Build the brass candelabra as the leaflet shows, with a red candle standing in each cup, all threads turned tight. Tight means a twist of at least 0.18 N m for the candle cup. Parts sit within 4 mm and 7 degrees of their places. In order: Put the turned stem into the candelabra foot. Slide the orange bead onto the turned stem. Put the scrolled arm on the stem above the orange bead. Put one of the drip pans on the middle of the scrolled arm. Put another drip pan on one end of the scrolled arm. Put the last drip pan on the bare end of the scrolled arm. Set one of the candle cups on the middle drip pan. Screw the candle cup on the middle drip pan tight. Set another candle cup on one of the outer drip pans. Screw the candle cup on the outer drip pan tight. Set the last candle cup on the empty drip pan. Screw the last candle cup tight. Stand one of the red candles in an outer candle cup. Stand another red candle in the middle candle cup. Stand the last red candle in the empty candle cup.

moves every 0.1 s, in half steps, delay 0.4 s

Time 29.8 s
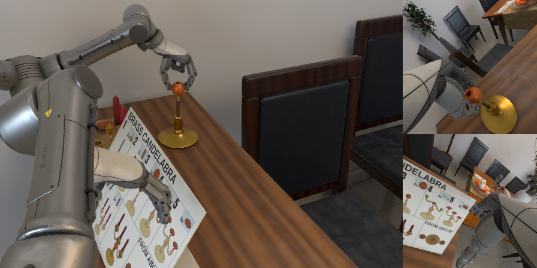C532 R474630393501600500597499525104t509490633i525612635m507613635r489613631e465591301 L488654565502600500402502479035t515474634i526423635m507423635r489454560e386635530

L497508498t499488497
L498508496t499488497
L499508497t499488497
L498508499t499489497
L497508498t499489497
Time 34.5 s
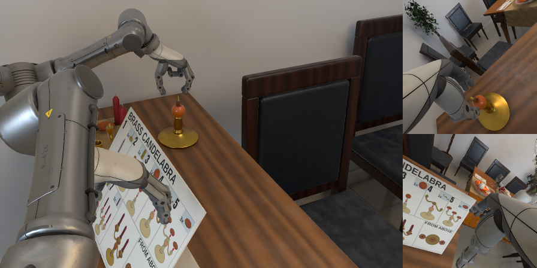C532 R474630393501600500597499525104t509490633i525612635m507613635r489613631e465591301 L484655557502600503403502475046t514480634i526418635m506418635r489457571e382640528

L410534437498488503500t500495500i500503500m500504500r500500499
L409536446498490503500t500500501i500500501m501500500r501500500
L420536458498492503500t500501500i500499500m500499500r501500500
L444534473497494501500r500500501
L470526488
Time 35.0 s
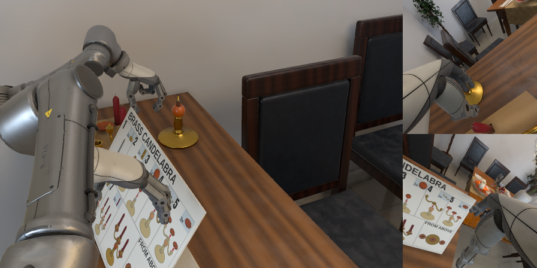C532 R474630393501600500597499525104t509490633i525612635m507613635r489613631e465591301 L464661536502600501407502463039t514477634i526422635m506421635r489457571e364655521

L488512497499500502500t500501500
hold
hold
hold
L499508497
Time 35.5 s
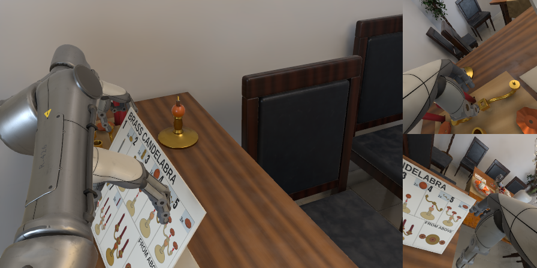C532 R474630393501600500597499525104t509490633i525612635m507613635r489613631e465591301 L447669527502600500410502456039t514477634i525421635m506421635r489457571e348664514

L501522498
L500540500
L498550499
L497546498502500501500
L497536498t500498500i500501500m500501500
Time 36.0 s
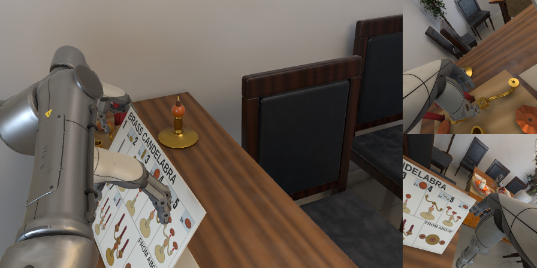C532 R474630393501600500597499525104t509490633i525612635m507613635r489613631e465591301 L447670527501600500410501457040t514477634i525421635m506421635r489457571e347664514

L498526499500500500500t501495500i500505500m500505500
L498518499t501492500i500508500m500508500
L498508499t502490500i500510500m500510500
Lt502490500i500511500m500511500
Lt500499500i500501500m500501500
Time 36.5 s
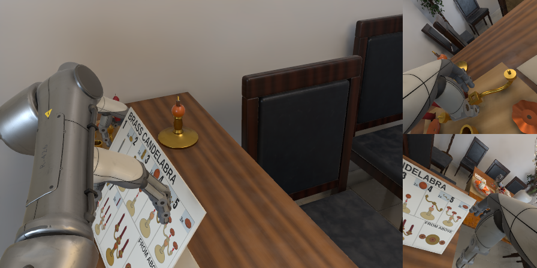C532 R474630393501600500597499525104t509490633i525612635m507613635r489613631e465591301 L447682527500600500410500457040t514477634i525421635m506421635r489456571e344667510

Lt501490497i499504499m500504498r500500498
Lt502479492i498508496m500508495r500500497
Lt502474490i498512495m500512494r500500497
Lt502476491r500500497
Lt502475491i498514496m499514495r500500497
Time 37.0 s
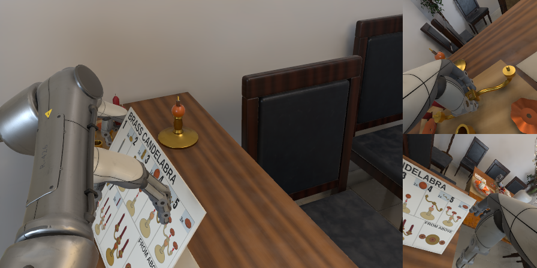C532 R474630393501600500597499525104t509490633i525612635m507613635r489613631e465591301 L447685527500600500410500457021t515468635i526431636m507431636r489457571e343668509

Lt502475491r500500497
Lt502475491r500500497
L498494499t502475491r500499497
L498482499t502475490r500499497
L498464499t502475490r500499497
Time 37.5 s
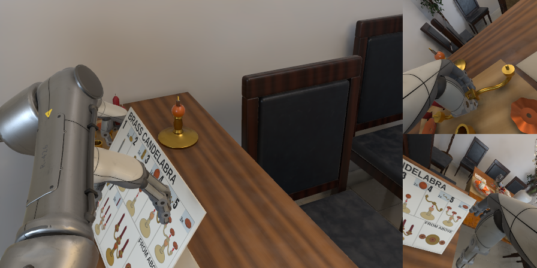C532 R474630393501600500597499525104t509490633i525612635m507613635r489613631e465591301 L447685527500600500410500457019t516466633i525431635m507431635r489456567e343668509

L500436500t502475490
L501412506t502475491r500499498
L505400515500498500500t502475491
L512400529t502475491i499513496r500498499
L523410546500496500500t502475491
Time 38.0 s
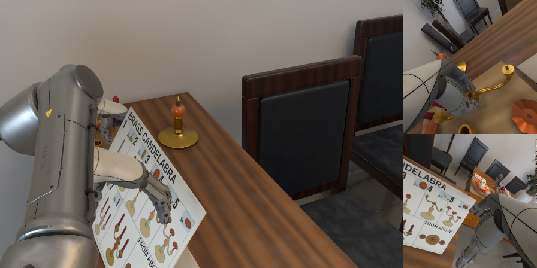C532 R474630393501600500597499525104t509490633i525612635m507613635r489613631e465591301 L447681527500600500410500457018t516466633i525431635m507432635r489455562e344667511

L535426561502496501500t502475491
L548444569502496501500t501475491
L558460573501494498500t501475491
L566476571501494498500t501475491
L574488567503494499500t501475491
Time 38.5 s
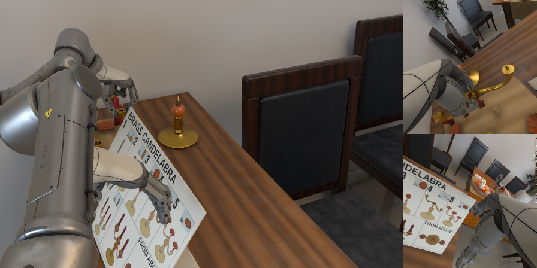C532 R474630393501600500597499525104t509490633i525612635m507613635r489613631e465591301 L450658534500600500411500455018t516466634i525432635m507432635r489453560e355658521

L581496559504494498500t501475491
L585504553504494498500t501475491
L584514543t501475491m499513494
L578520531504496498500t501475491
L550526515t501475491
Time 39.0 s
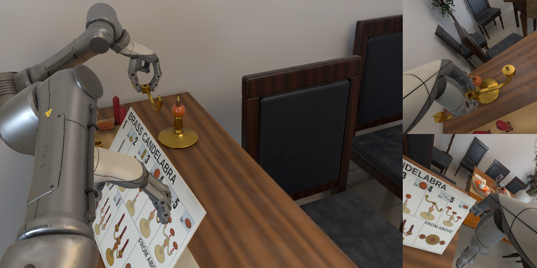C532 R474630393501600500597499525104t509490633i525612635m507613635r489613631e465591301 L467649553499600500413499451018t516466634i526432635m507432635r489453560e372646528

L522526502t501475491
L506516499t501475491
L499504497501500498500t501475491
Lt501475491
Lt501475491
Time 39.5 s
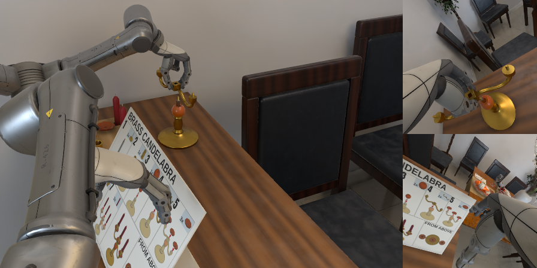C532 R474630393501600500597499525104t509490633i525612635m507613635r489613631e465591301 L487654564499600501415500447018t516466634i526432635m506432635r489453560e388638526

Lt501475491
Lt501475491
L497498498t501475491
L497502498499500497500t501475491
L497506498t501475491
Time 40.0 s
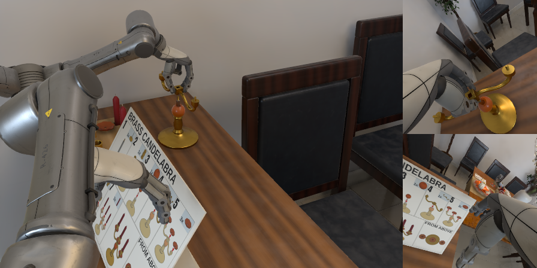C532 R474630393501600500597499525104t509490633i525612635m507613635r489613631e465591301 L488656564500600502415501447018t516466634i526432635m506432635r489453560e389639525

L499508497t501475491
L499506497t501475491
L498506499501500498500t500475491
L497506498t500475491
L497508498t500475491
L497508498t500475491
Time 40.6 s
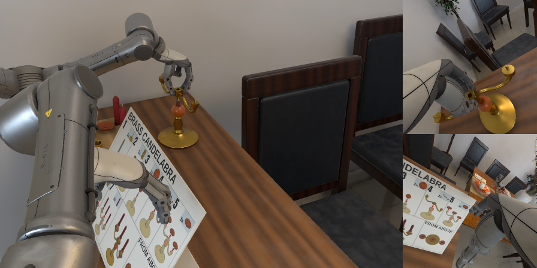C532 R474630393501600500597499525104t509490633i525612635m507613635r489613631e465591301 L488658564501600501415502447018t516466634i526432635m506432635r489453560e388640525

L498508499t500475491
L499506497t500475491
L498506496t500475491
L498506496t500475491
L499506497t500475491
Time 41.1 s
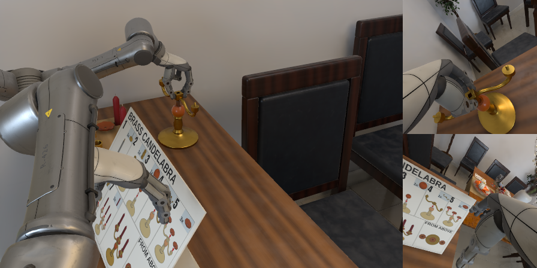C532 R474630393501600500597499525104t509490633i525612635m507613635r489613631e465591301 L488661564502600502415502447018t516466634i526432635m506432635r489453560e387641524

L499506497t500475491
L497508498t500475491
L497508498t500475491
L498508499t500475491m500513494
L499504497t500475491
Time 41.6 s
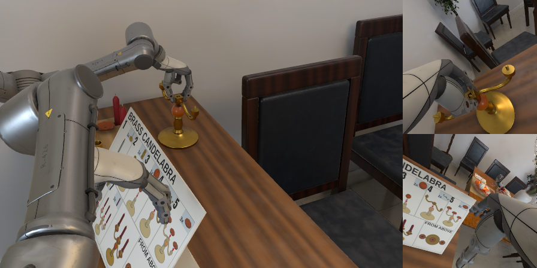C532 R474630393501600500597499525104t509490633i525612635m507613635r489613631e465591301 L488664564502600502415502447018t516466634i525432635m506432635r489453560e386643524

L498500496t500475491
Lt500475491
Lt500475491
Lt500475491
L498496499500492500500t500475491
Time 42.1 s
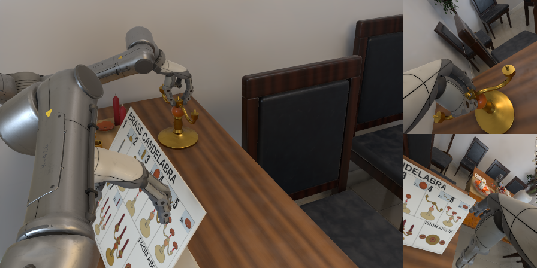C532 R474630393501600500597499525104t509490633i525612635m507613635r489613631e465591301 L488667564502600502415502447018t516467634i525432635m507432635r489453560e386644523

L498496499500478500500t500475491
L499496497500478500500t500475491
L499496497500488500500t499475491
Lt499475491
Lt500475491
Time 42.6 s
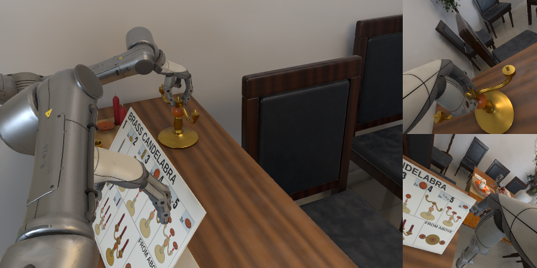C532 R474630393501600500597499525104t509490633i525612635m507613635r489613631e465591301 L488667564501600501417502444018t516467634i526432635m507432635r489453560e386644523

Lt500475491
L497498498501506498500t500475491
L497498498501516498500t500475491
L497496498500518500500t499475491
Lt499475491
L498498499t499487496i499506498m500507497
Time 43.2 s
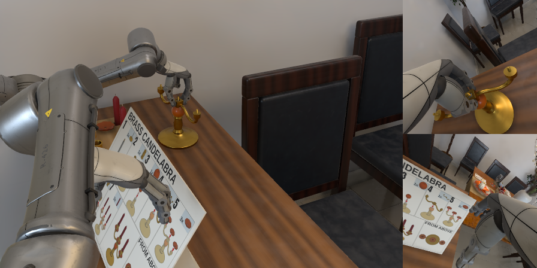C532 R474630393501600500597499525104t509490633i525612635m507613635r489613631e465591301 L488667564501600501422502438018t516467634i526432635m507432635r489453560e388644521

Lt500499500i500501500m500501500
Lt500501500i500499500m500499500
hold
Lt500500499i500499500m500499500
Lt500501500i500499500m500499500
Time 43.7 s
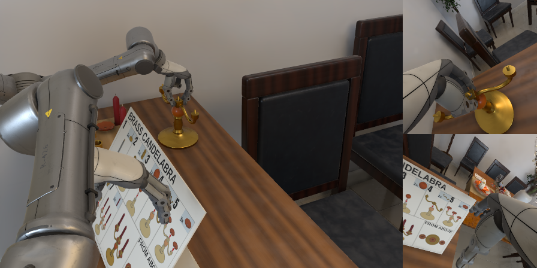C532 R474630393501600500597499525104t509490633i525612635m507613635r489613631e465591301 L488667564502600501416502445019t516467634i526432635m507432635r489453560e386644523

Lt499504500i500495500m500495500
Lt499508500i500492500m500492500r500502505
hold
Lt499504500r500501506
Li500499500m500499500r500501506
Lr500501505
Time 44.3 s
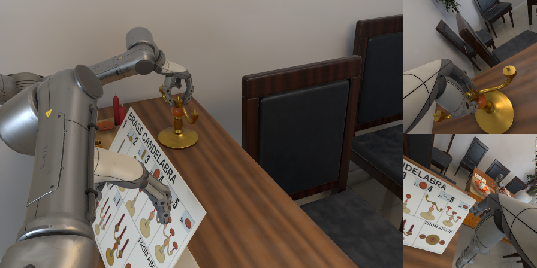C532 R474630393501600500597499525104t509490633i525612635m507613635r489613631e465591301 L488667564502600501416502445027t515471634i526428635m507427635r489453560e386644523

Lr500501504
Lr500501502
L499488497
L499474497
L493456496500502500500t499503500i500496500m500496500
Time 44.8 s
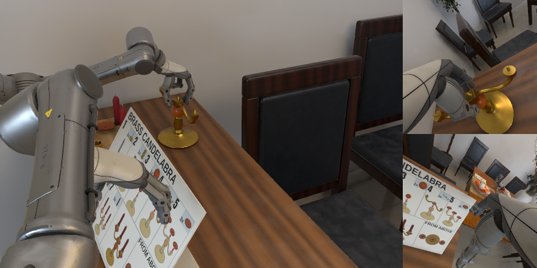C532 R474630393501600500597499525104t509490633i525612635m507613635r489613631e465591301 L488667564502600501416502445038t514477634i526422635m507422635r489456570e386644523

L488440490500506500500t499507500i500493500m500493500
L471442474500512500500t498510500i500490500m500490500
L449462453500516500500t498511500i500490500m500490500
L433486435499518502500
L426506426499518502500i500496500
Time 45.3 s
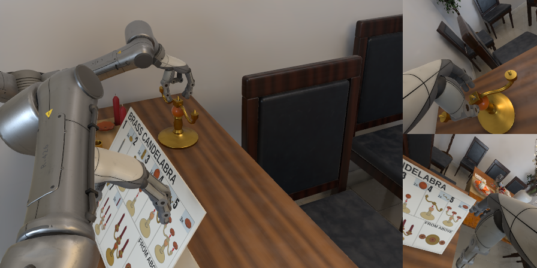C532 R474630393501600500597499525104t509490633i525612635m507613635r489613631e465591301 L488661564502600501416502446042t514478634i526420636m507420635r489457571e387642524

L426518423498518503500t500501500
L428524420496518502500
L432526418496518502500
L433528416499516502500
L435530417499516502500
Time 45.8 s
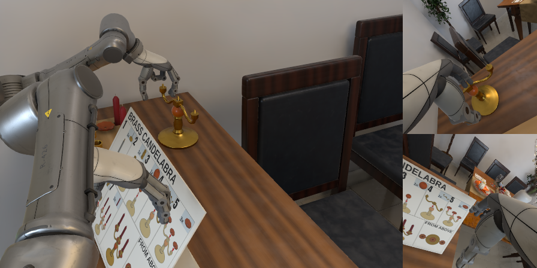C532 R474630393501600500597499525104t509490633i525612635m507613635r489613631e465591301 L473656549502600502409503459065t512490634i526409636m507409635r489457571e374647525

L437532416498516503500
L441534414498516503500
L442536413498516503500
L446538415497516501500
L451542418497514501500
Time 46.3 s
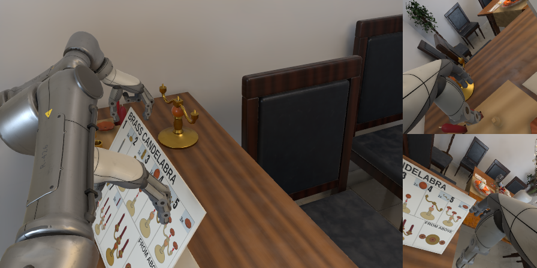C532 R474630393501600500597499525104t509490633i525612635m507613635r489613631e465591301 L455663528502600501404502474065t512490634i526409636m507409635r489457571e356658521

L463542433499510502500
L477538459
L490526482
L497512493
hold
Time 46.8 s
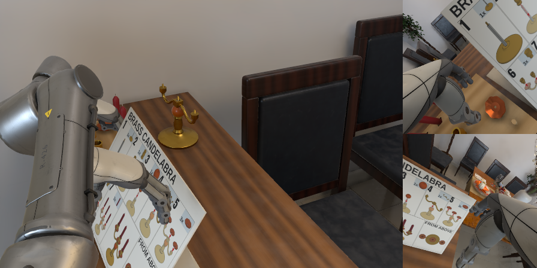C532 R474630393501600500597499525104t509490633i525612635m507613635r489613631e465591301 L441673506501600501401501487065t512490634i526409636m507409635r489457571e341666512

hold
hold
L498514499
L498534499
L498552499497500501500
L497560501
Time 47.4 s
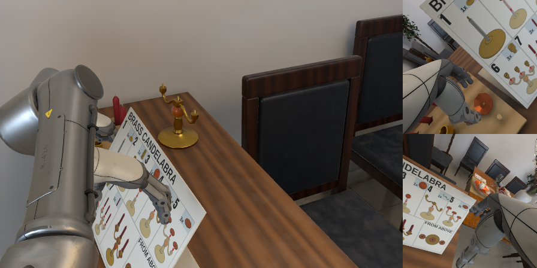C532 R474630393501600500597499525104t509490633i525612635m507613635r489613631e465591301 L439678502500600500401500488065t512490634i526409636m507409635r489457571e337668508

L498548499
L498530499501500498500
L498514499
hold
hold
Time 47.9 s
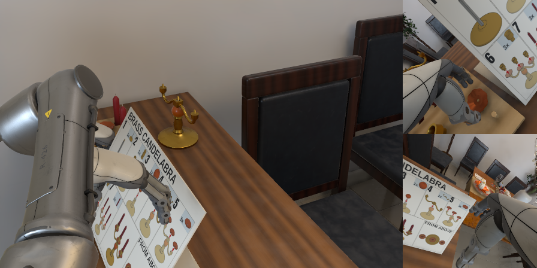C532 R474630393501600500597499525104t509490633i525612635m507613635r489613631e465591301 L439688502500600499401500488065t512490634i526409636m507409635r489457571e333670505

Lt500498500i500501500m500502500
Lt501494500i500505500m500505500
Lt501491500i500508500m500509500
Lt502490500i500511500m500511500
Lt500497500i500501500m500502500
Lt500495499i499500499m500501499r500500497
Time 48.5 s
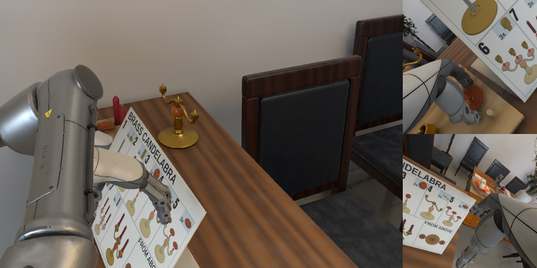C532 R474630393501600500597499525104t509490633i525612635m507613635r489613631e465591301 L439693502500600500401500488064t512489634i526409636m507409635r489457571e331671503

Lt500495499
Lt500493499i500503499m500504499r500500497
Lt500495500i500504500r500500497
Lt500495500r500500497
Lt500495500
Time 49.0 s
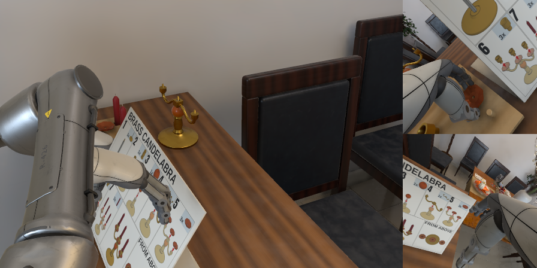C532 R474630393501600500597499525104t509490633i525612635m507613635r489613631e465591301 L439693502500600500401500488052t513483634i525415635m507415635r489457570e331671503

Lt500494499i500502500r500499498
hold
L498496499
L498488499
L499478502
L506468509500496500500
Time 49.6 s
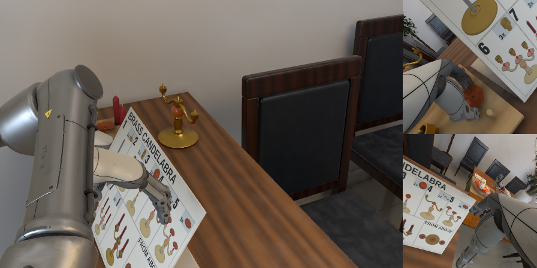C532 R474630393501600500597499525104t509490633i525612635m507613635r489613631e465591301 L439693502500600499401500488051t513483634i526416635m507416635r489456565e331671503

L517458521500492500500t500494500r500499499
L534450543499486502500
L551446564499484502500t500494500
L561444575500482500500t500494500
L561446578502484501500t500494499
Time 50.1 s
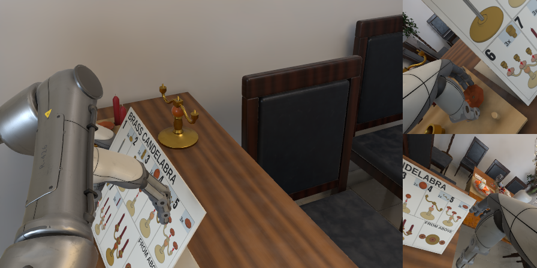C532 R474630393501600500597499525104t509490633i525612635m507613635r489613631e465591301 L440687504500600499401500486051t513483634i526416635m507416635r489456564e333670504

L560448577502484501500t500494499
L559446579501484498500t500494499
L560446577501486498500t500494499
L560448577501486498500t500494500
L560448580501484498500t499494500
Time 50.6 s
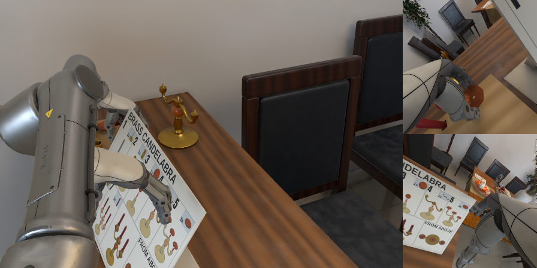C532 R474630393501600500597499525104t509490633i525612635m507613635r489613631e465591301 L455674522499600499404498472051t513483634i526416635m507416635r489455563e351664513

L559448579503484499500t499494500
L559446579503486499500t499494499
L559450579503486499500t499494499
L555456574501486498500t499494499
L547466564501488498500t499494499
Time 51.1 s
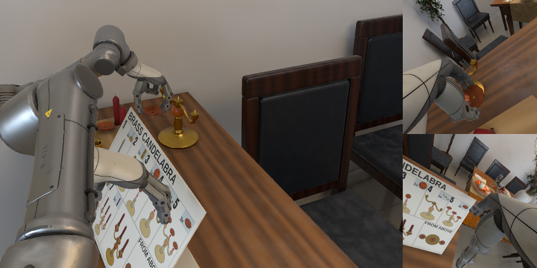C532 R474630393501600500597499525104t509490633i525612635m507613635r489613631e465591301 L472660544499600498409498458051t513483634i526416635m507416635r489455563e371653522

L530486541t499494499
L513504520t499494499
L503508507t499494499
Lt499494500
Lt499494500
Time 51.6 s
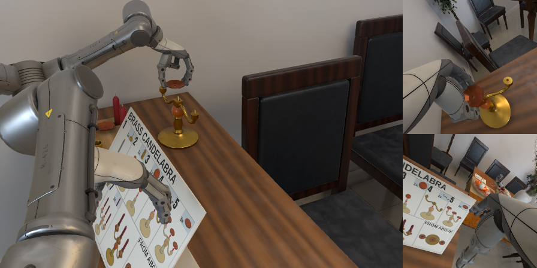C532 R474630393501600500597499525104t509490633i525612635m507613635r489613631e465591301 L487649563499600497415497448051t513482634i526416635m507416635r489455563e389637526

Lt499494500
L498500496t499494499
L498512496t499494499
L499524497501500498500t499494499
L499534497t499494499
